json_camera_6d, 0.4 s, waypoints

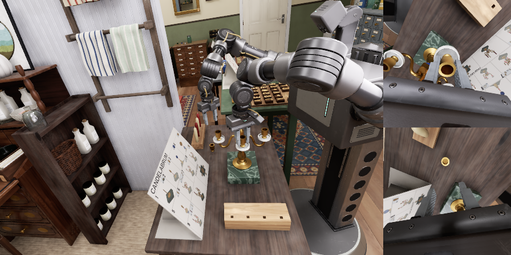R 104 -38 1117, 17 84 51, 84 -39 37, 49. L 204 52 830, 16 83 54, -94 29 -19, 28. Base. Camera 780, -15 -85 -51
{"right": {"position": [0.104, -0.038, 1.117], "rotation": [-0.512, -0.363, 0.779, 0.841, -0.395, 0.369], "gripper": 0.049}, "left": {"position": [0.204, 0.052, 0.830], "rotation": [0.312, 0.474, -0.824, -0.937, 0.295, -0.185], "gripper": 0.028}, "base": [0.000, 0.000, 0.000]}

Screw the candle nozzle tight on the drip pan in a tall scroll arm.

{"right": {"position": [0.104, -0.038, 1.117], "rotation": [-0.512, -0.363, 0.779, 0.841, -0.395, 0.369], "gripper": 0.049}, "left": {"position": [0.204, 0.052, 0.830], "rotation": [-0.616, 0.506, -0.604, -0.771, -0.231, 0.593], "gripper": 0.017}, "base": [0.000, 0.000, 0.000]}
